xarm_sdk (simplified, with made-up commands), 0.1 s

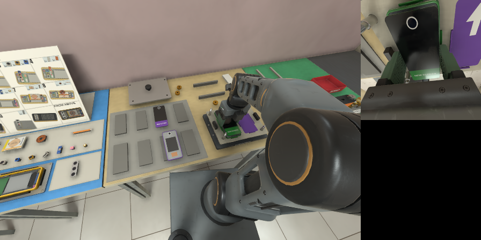R 343 -68 66, -1 0 -100, 17 -99 0, 61. Base. Head -4 54. Camera 12 161 548, 58 -4 -81, -7 -100 0
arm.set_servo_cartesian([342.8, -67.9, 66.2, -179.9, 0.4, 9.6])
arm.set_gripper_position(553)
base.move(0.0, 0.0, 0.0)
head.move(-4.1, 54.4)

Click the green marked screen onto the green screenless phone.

arm.set_servo_cartesian([342.8, -68.3, 64.8, -179.9, 0.4, 9.6])
arm.set_gripper_position(499)
